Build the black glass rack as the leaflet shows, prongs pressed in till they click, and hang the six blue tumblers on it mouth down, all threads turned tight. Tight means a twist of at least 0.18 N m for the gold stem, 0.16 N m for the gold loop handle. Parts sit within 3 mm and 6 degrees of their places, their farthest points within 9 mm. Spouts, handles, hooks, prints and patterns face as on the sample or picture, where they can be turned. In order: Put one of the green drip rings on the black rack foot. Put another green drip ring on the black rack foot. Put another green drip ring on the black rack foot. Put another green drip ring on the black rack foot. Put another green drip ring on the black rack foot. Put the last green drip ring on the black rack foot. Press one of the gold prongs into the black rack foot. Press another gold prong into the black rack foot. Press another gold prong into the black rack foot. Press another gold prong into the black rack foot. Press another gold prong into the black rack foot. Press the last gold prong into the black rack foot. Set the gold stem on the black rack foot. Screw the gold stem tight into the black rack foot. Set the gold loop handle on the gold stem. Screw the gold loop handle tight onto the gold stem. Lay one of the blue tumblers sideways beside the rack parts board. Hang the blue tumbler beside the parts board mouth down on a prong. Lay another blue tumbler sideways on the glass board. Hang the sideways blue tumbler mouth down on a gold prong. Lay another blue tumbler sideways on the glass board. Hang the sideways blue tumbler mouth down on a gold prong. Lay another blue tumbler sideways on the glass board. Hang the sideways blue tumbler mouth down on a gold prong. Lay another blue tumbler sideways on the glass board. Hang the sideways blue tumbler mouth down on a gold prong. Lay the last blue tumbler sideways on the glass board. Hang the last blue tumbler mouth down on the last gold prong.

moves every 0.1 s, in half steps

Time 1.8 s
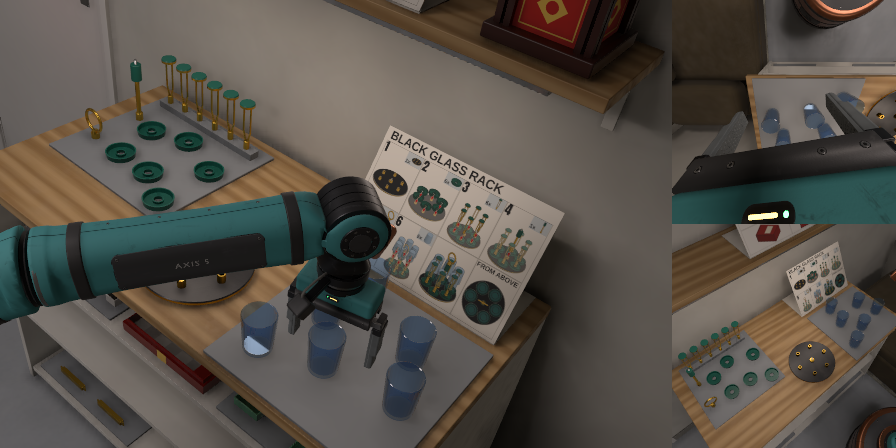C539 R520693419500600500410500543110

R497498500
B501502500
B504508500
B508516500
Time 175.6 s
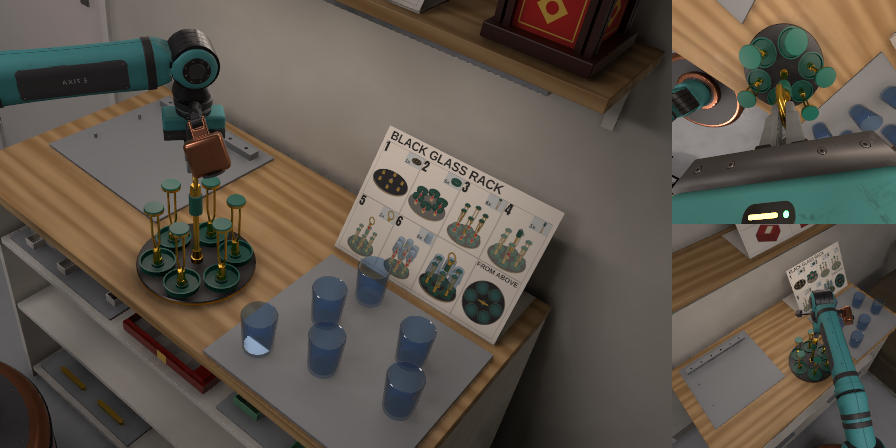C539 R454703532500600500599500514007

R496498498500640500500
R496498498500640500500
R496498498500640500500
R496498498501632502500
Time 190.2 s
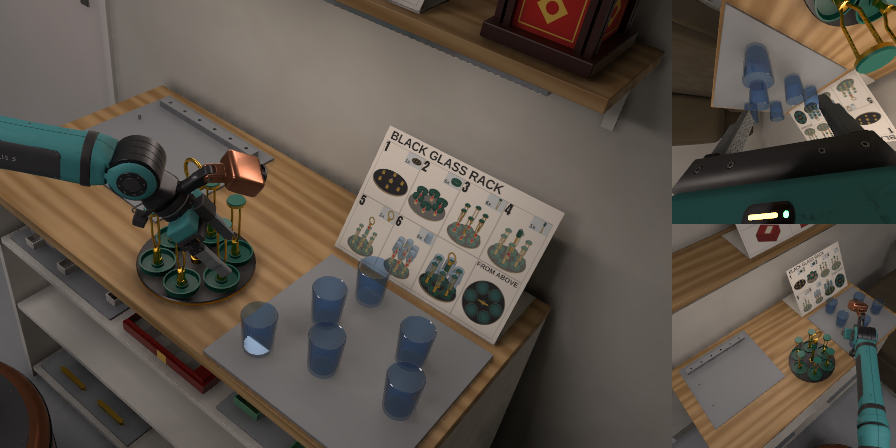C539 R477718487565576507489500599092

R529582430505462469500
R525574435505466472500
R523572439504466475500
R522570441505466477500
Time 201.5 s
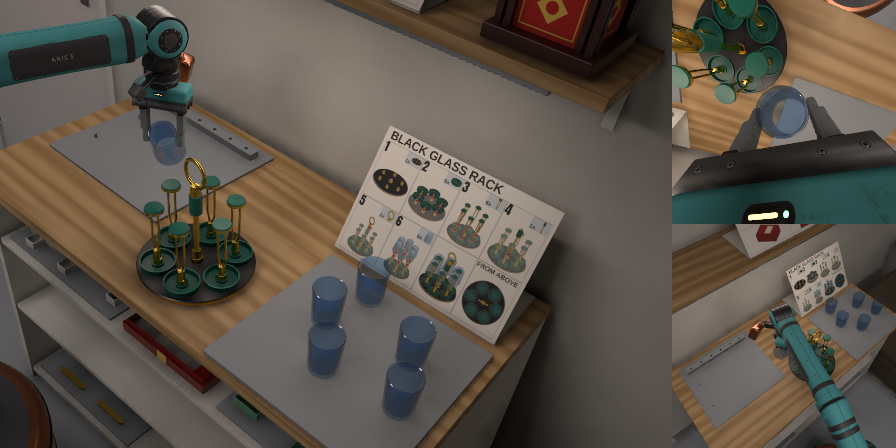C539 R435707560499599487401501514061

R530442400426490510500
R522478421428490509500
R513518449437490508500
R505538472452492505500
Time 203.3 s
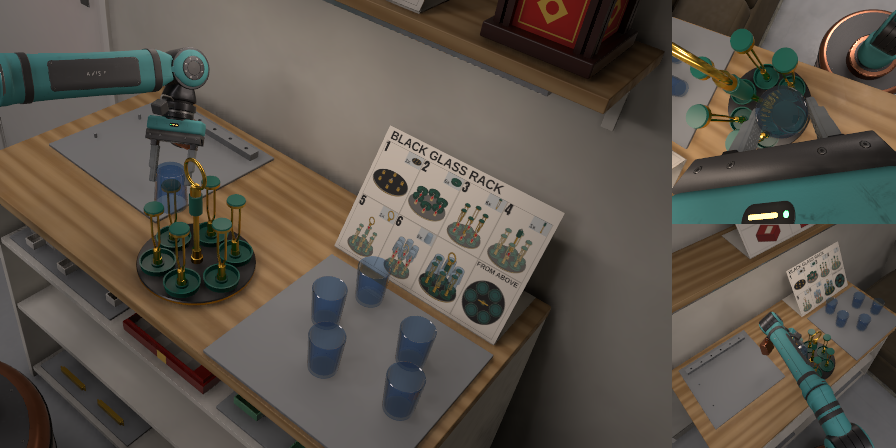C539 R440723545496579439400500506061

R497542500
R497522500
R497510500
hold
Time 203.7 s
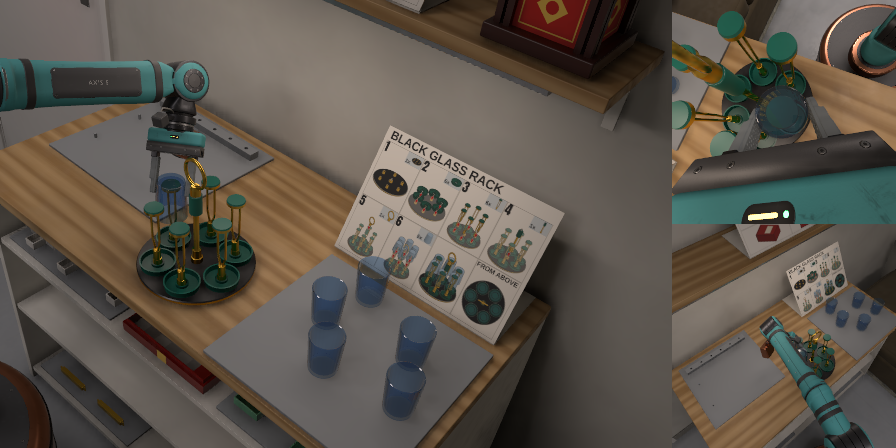C539 R439729545497579439400500506061

hold
R497500500500500500510
R497500500500500500508
hold
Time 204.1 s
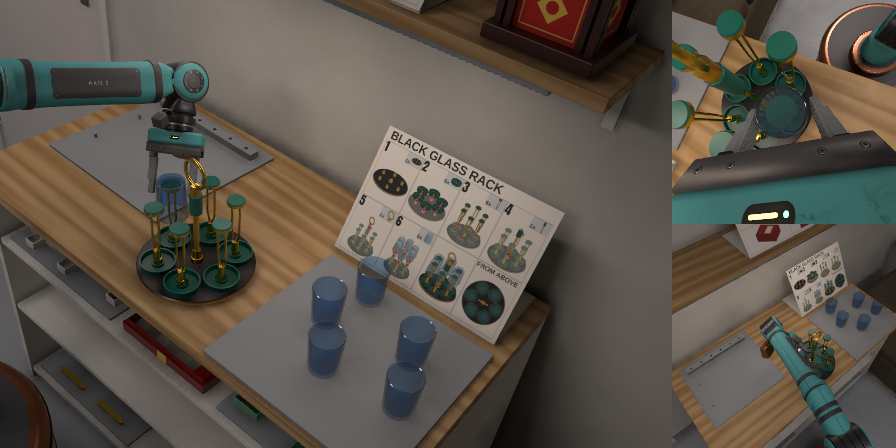C539 R439729545497579439400501506069

hold
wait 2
R499464506501502502500
R499436513504506499500
R505420514516522498500
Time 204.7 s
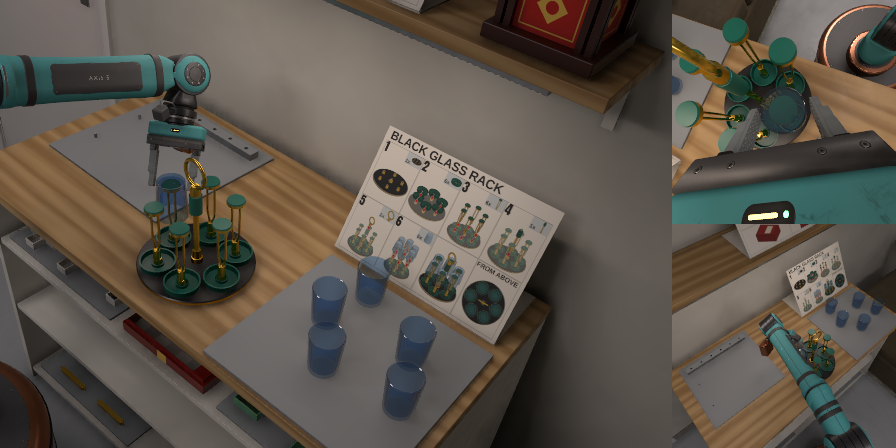C539 R440724546495580440400500508069

R510430510528538495500
R524446500540550491500
R542460490545552488500
R571474476547546484500
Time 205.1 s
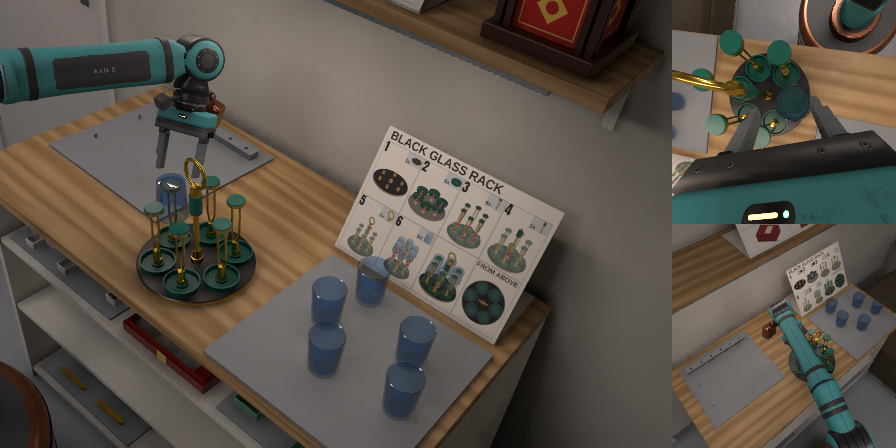C539 R444715546486591461406500534069

R599486464548536481500
R623496455545528478500
R631500449544522476523
R630506442543522474500
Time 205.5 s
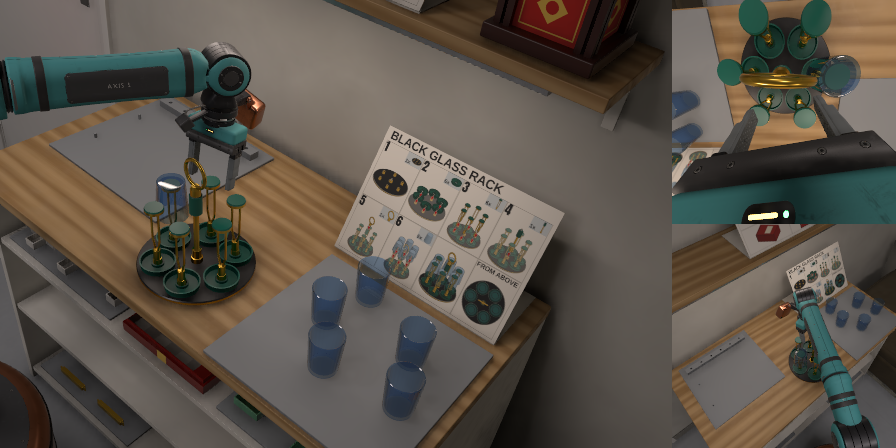C539 R464714539493599488413500549090

R626510436544522472500
R621516425544524469500
R613520418545526466500
R606524408544530462500
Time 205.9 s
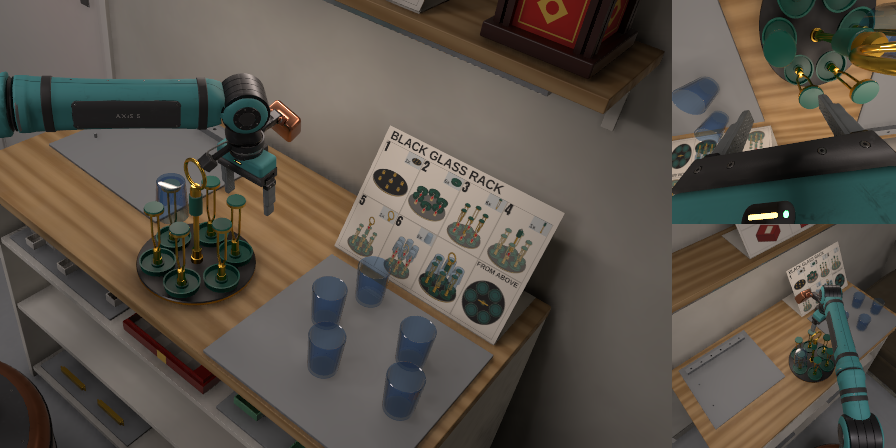C539 R484718528509599513421499561092

R599530401543532460500
R590534395543534457500
R584538389539534455500
R581542389538536453500
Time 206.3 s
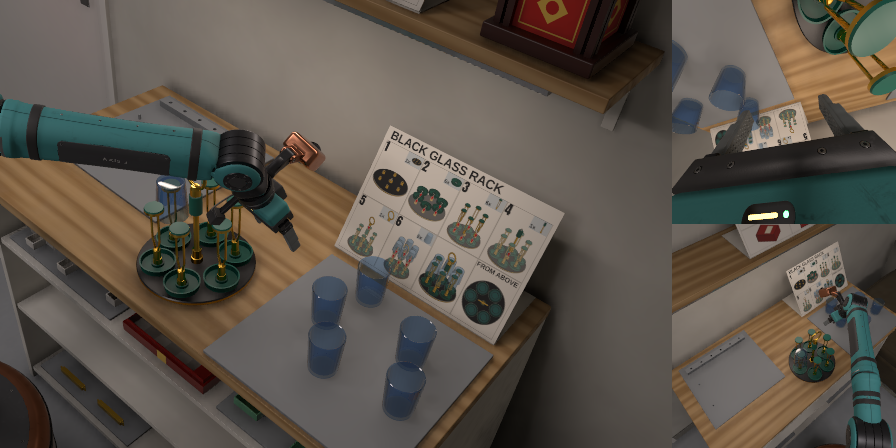C539 R499723511534588532433499574092

R579548393536536450500
R576564410535538449500
R570580426531538446500
R558584447524534451500
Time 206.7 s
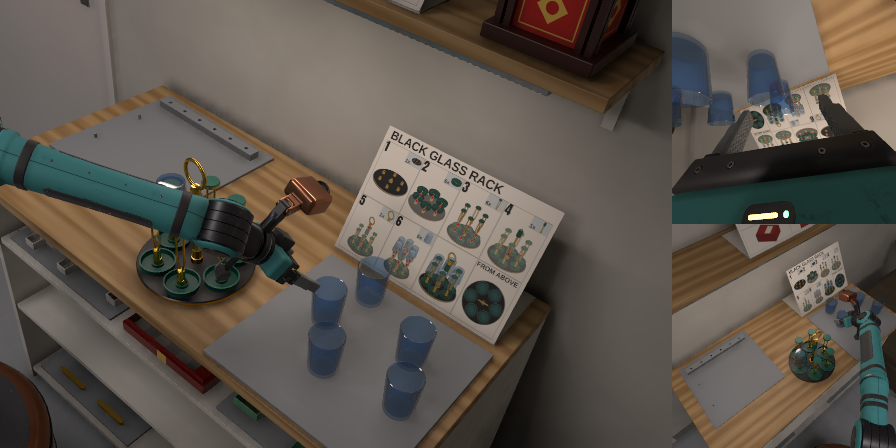C539 R512734497564567538450499586092

R544578462518528460500
R523554477510520473500
hold
R499508496
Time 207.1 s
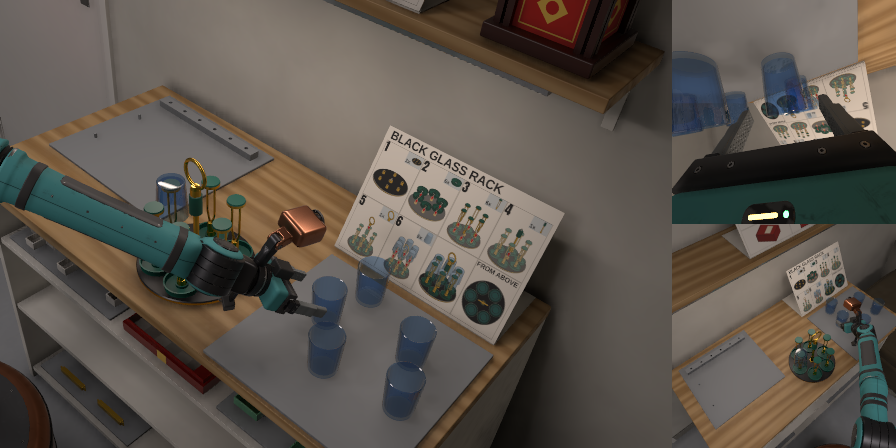C539 R517742494577554534459500591092

hold
hold
hold
R512516506
R526536513
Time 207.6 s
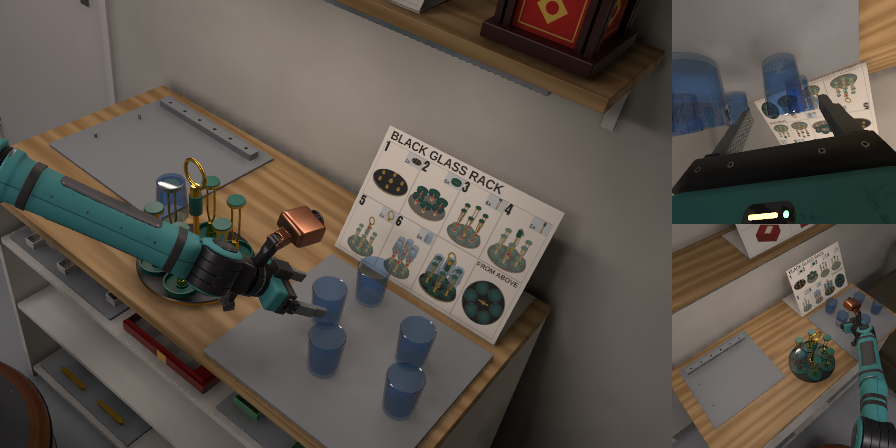C539 R517743494577554534459500591092

R541556520
R545564522
R542558522
R538552519
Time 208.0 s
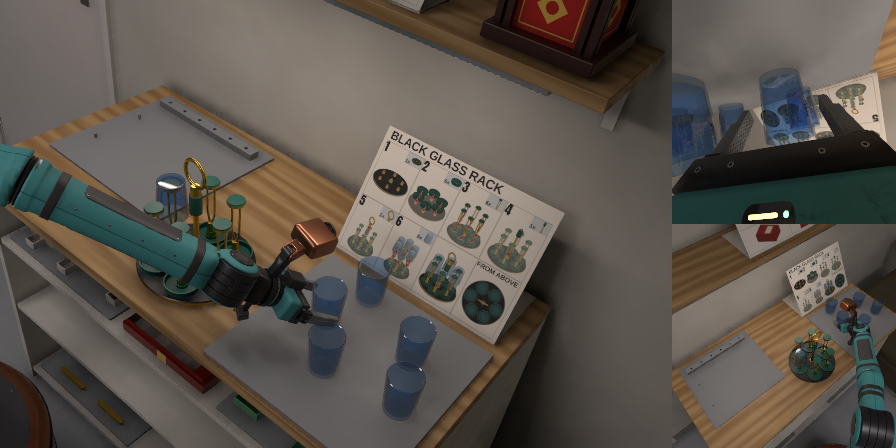C539 R524753497577555534459500591092

R526532513
R513516505
hold
hold
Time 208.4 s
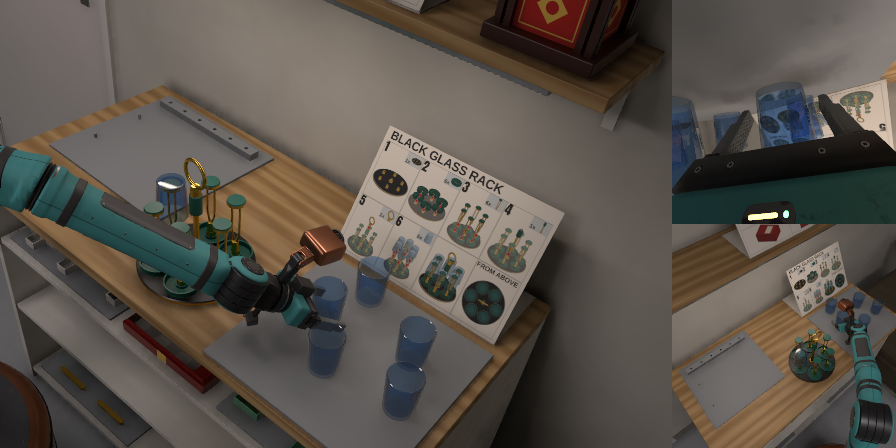C539 R527757499577554534459500591092

R497498500
hold
R497498500500500500460
R497496500500500500460
R497496500500500500460
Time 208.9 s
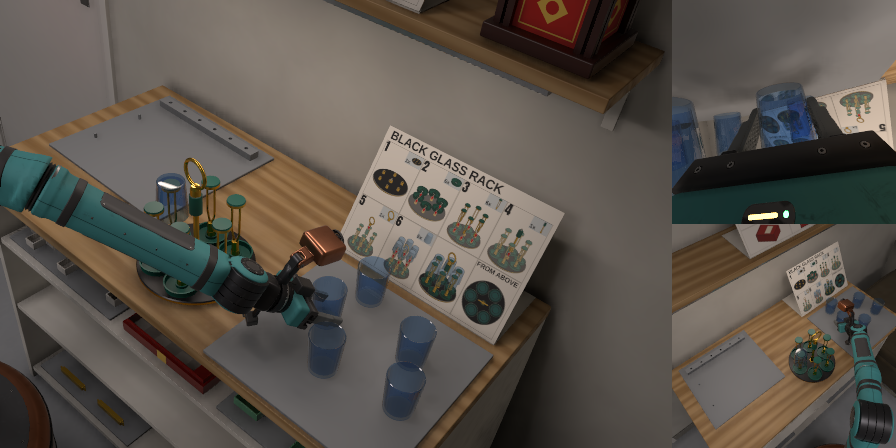C539 R527757499577555534459500591062

R497496500500500500460
R497496500500500500490
R499496498500500500490
R494488502498496504490
R486474505495494513500
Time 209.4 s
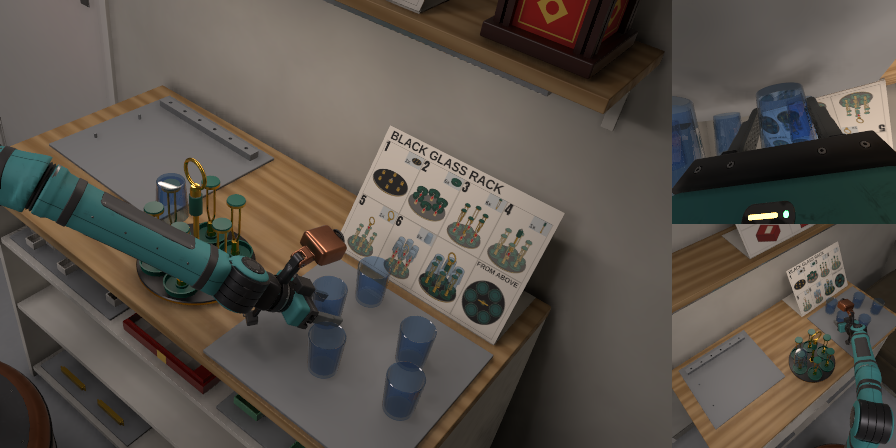C539 R527757499576556534459500591062

R474466508490490524500
R462470512483486534500
R455478512478482542500
R449486514471480550500
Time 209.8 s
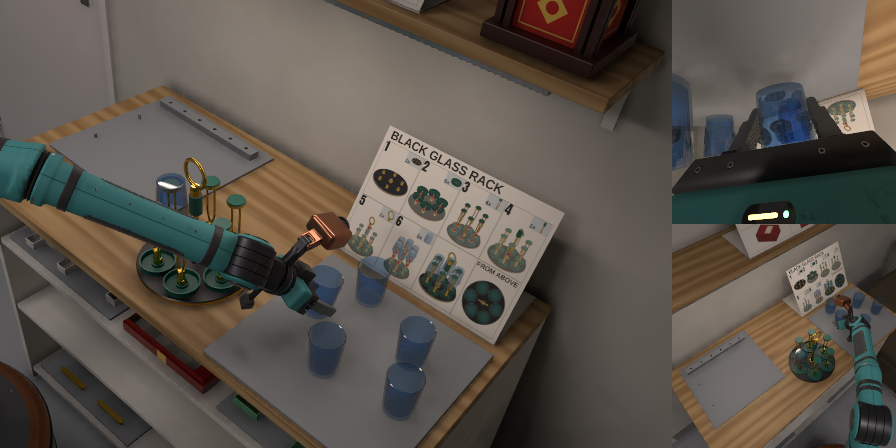C539 R522753501561572534451500587062

R445488512466478556500
R444488510461476559500
R445488505458476562500
R450490501455476561500
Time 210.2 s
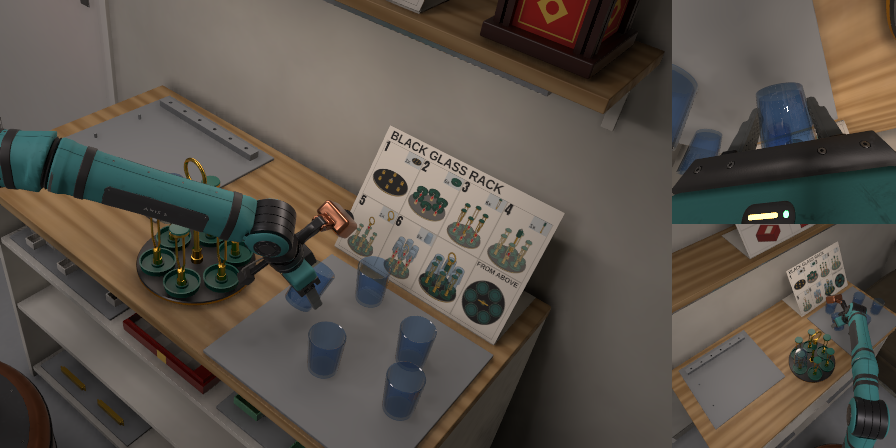C539 R513752503530593522440500580062

R456492500454478560500
R462494495453478558500
R468496493452480556500
R473498490449480556500
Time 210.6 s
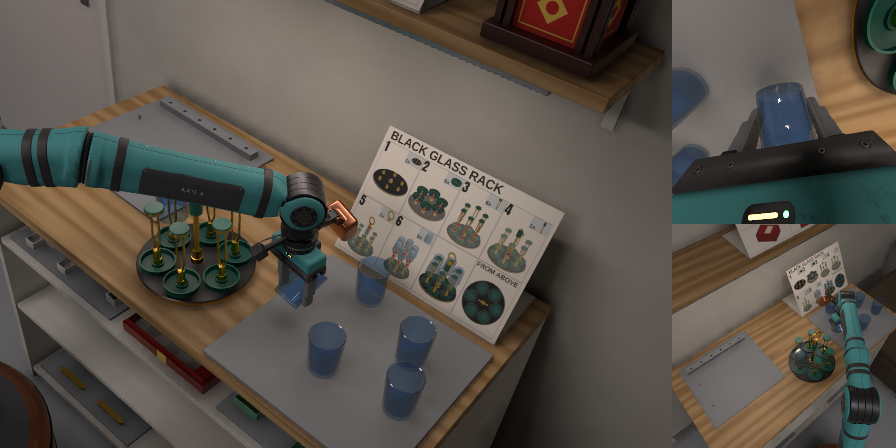C539 R508751502498600497431500572062

R476500487448480554500
R485506479450482550500
R492516469452484543500
R498526470464490533500
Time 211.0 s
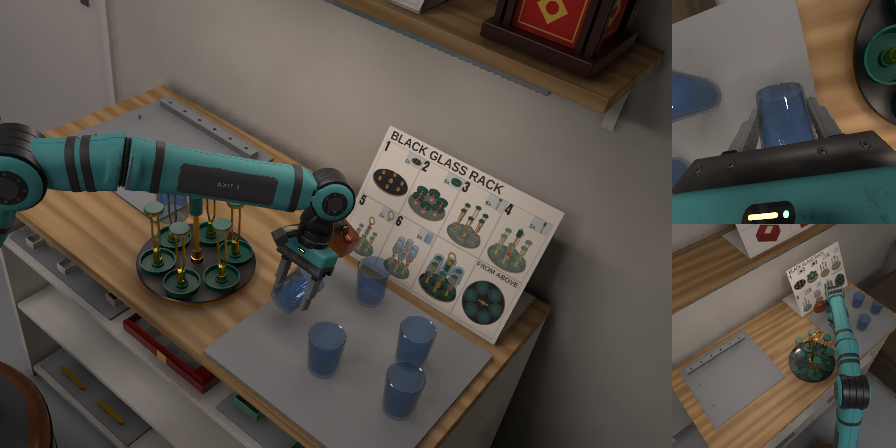C539 R506753498474591469424501565062

R501536477478494521500
R499530488
hold
hold
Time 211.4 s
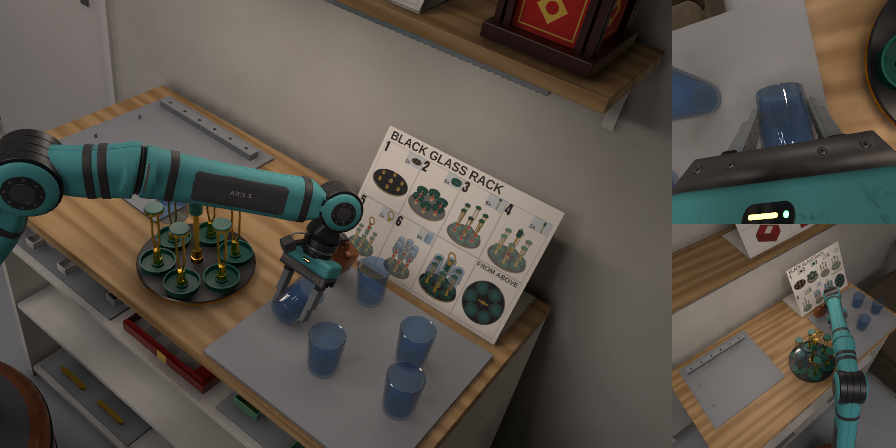C539 R506758496469587462423500564062

hold
hold
hold
R499498498500500500526
hold
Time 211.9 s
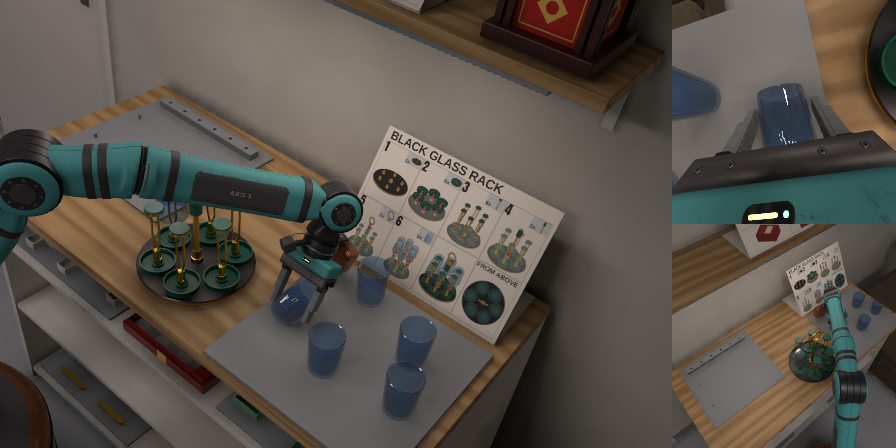C539 R506758496469587462423500564083

hold
hold
R497496500502500499500
R498496501510500490500
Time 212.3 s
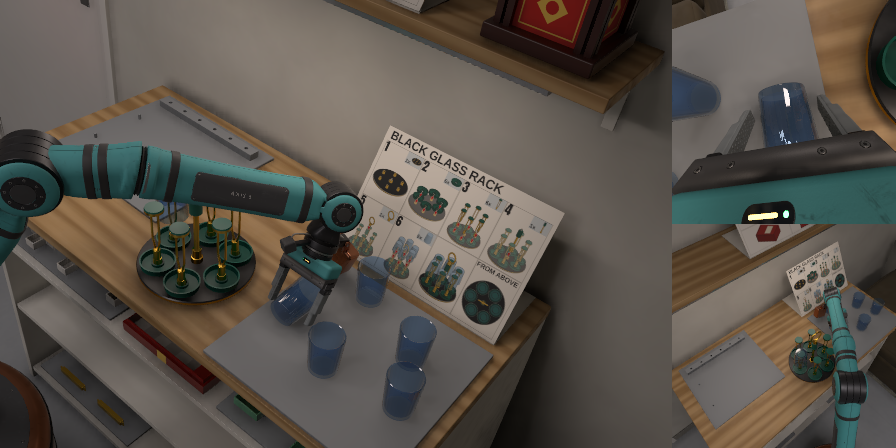C539 R506758496469587462423500564088

R498498501525500480500
R498498501539500468500
R498498501546500460500
R500496503550500457500
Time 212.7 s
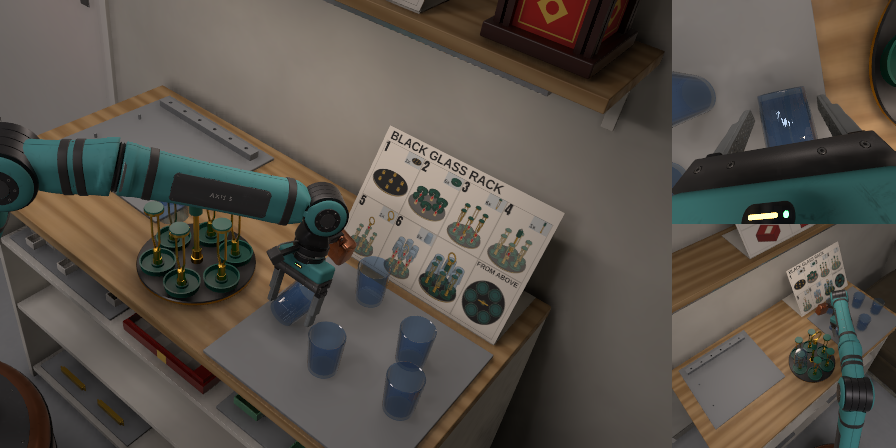C539 R506758496484597481423500564088

R501496502552500456500
R501496502554500455500
R500496503555500454500
R501496504557500452500
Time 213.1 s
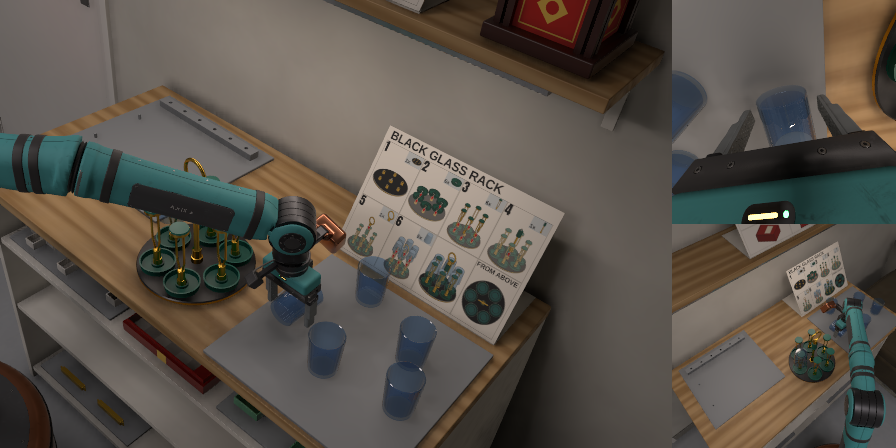C539 R506759497508599511423500564088

R500494503559500451500
R501494502557500452500
R500492500554500452500
R500492500554502455500
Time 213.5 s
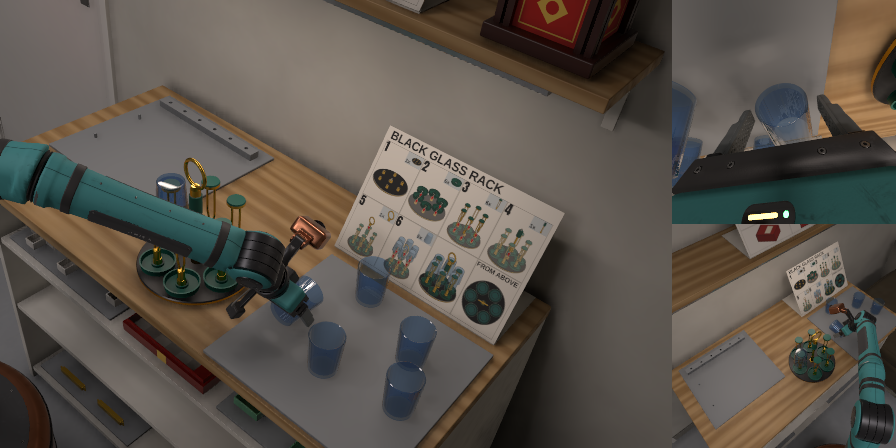C539 R507758498533586540423500563088

R500492500552502456500
R499492498549502458500
R499492498546500460500
R500494497534502471500
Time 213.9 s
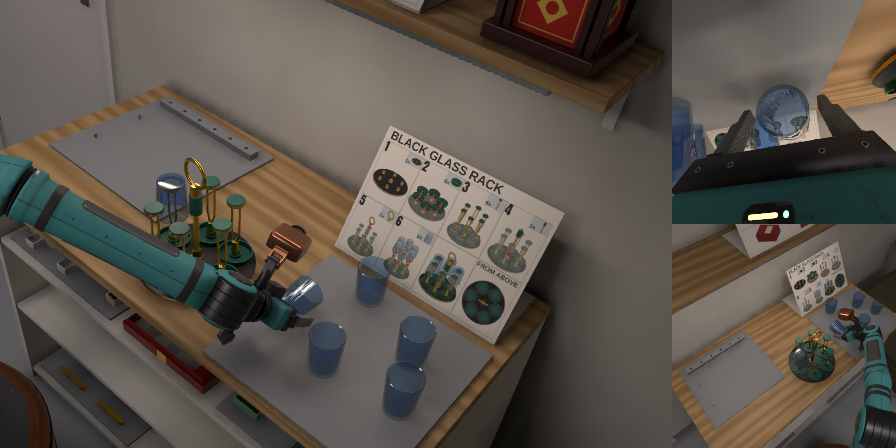C539 R507757498550562561423500564088

R499494498520500483500
hold
hold
hold
hold
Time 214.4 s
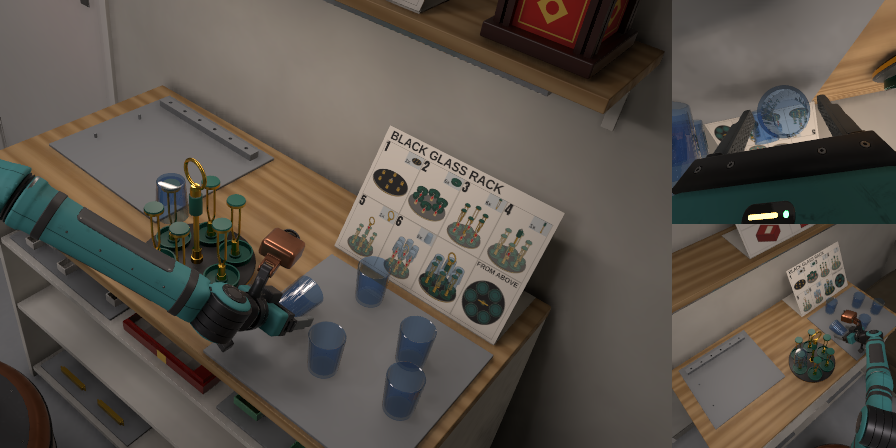C539 R507757498553556564423500564088

R500498500500500500460
R500498500500500500460
R497498500500500500460
R497496500500500500460
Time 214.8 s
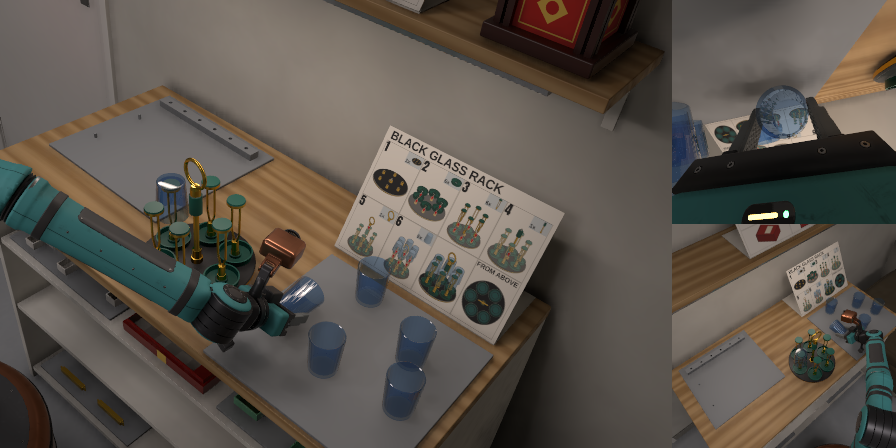C539 R507757498553556564423500564061

R497496500500500500490
R497496500500500500490
R497484500498500501490
R496458498493496505500
R493424500484490512500
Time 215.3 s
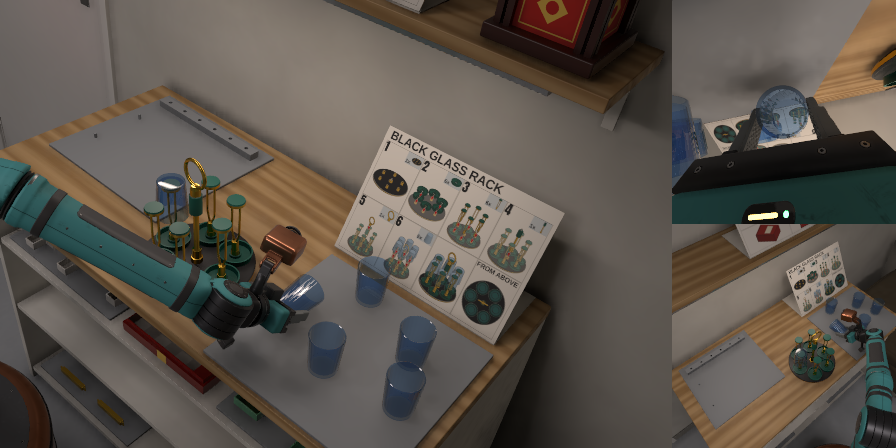C539 R507754498551558563422500563061

R488392501471480521500
R480376507461476528500
R470372516453474531500
R456378531452474529500
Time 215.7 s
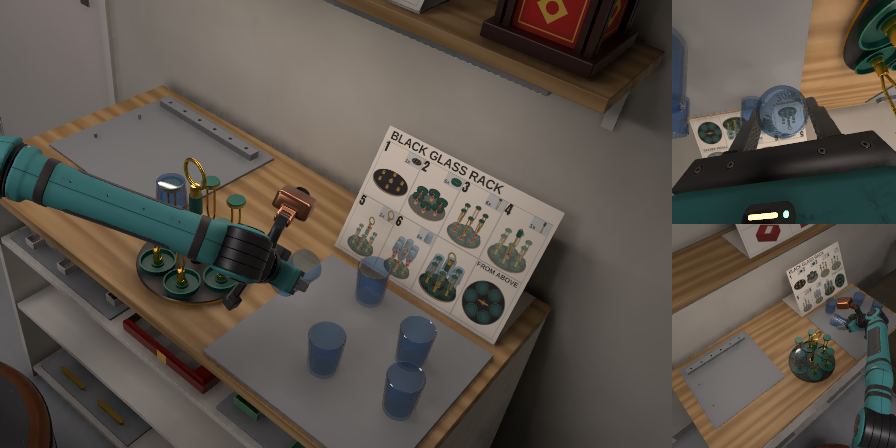C539 R504736500533577554415500552061

R446384548452474526500
R438390561456476524500
R435394568456476521500
R433398572458476520500
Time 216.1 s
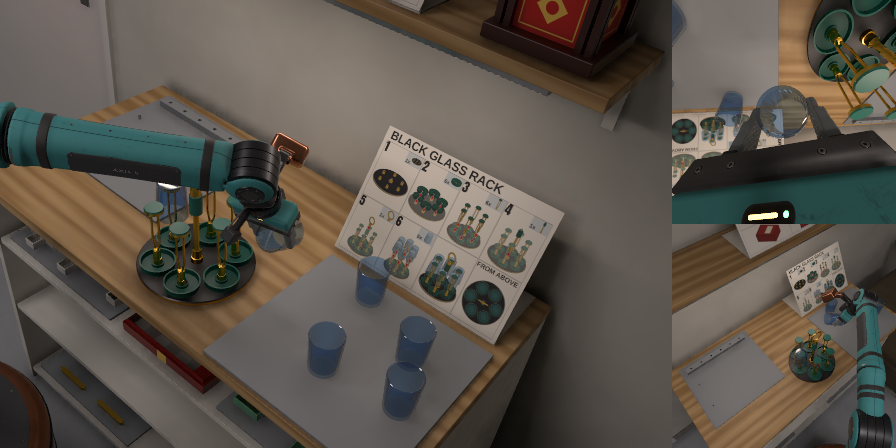C539 R495719509516592535408501540061

R430404574455476520500
R428410578452474519500
R424420583448472517500
R420432588444470515500
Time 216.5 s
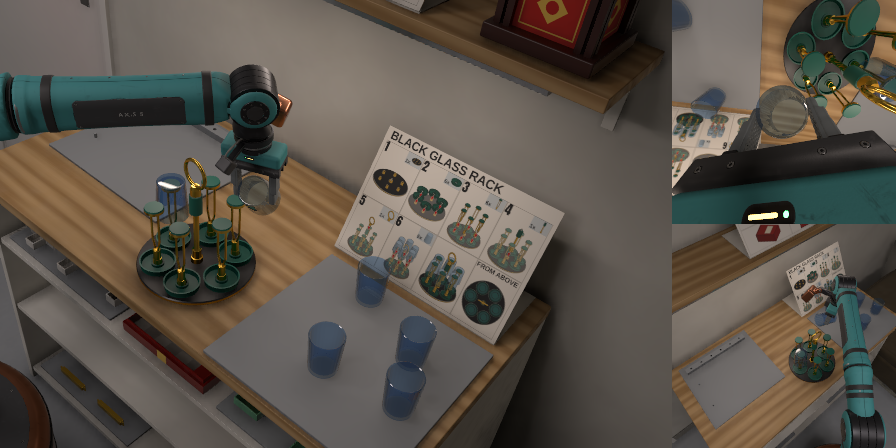C539 R484705521503599510403501526061

R418448592440470513500
R416464596438468512500
R417482598436468511500
R417498598435468509500
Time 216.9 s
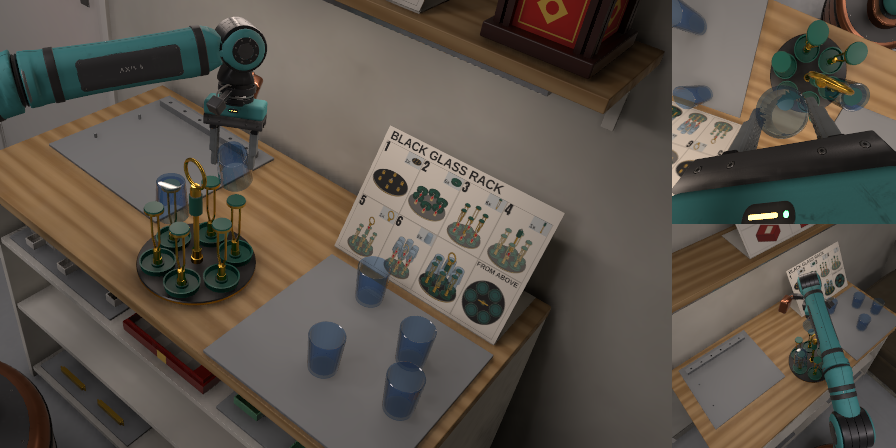C539 R471699536499597475400501509061

R419506597435468505500
R428516585440470501500
R449528560448474500500
R471534532463480499500
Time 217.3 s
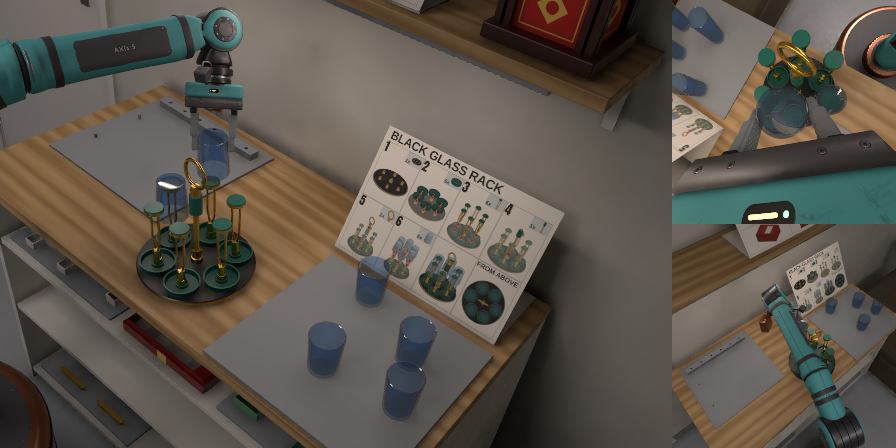C539 R460703549505583445400500492061

R486526512477488499500
hold
hold
hold
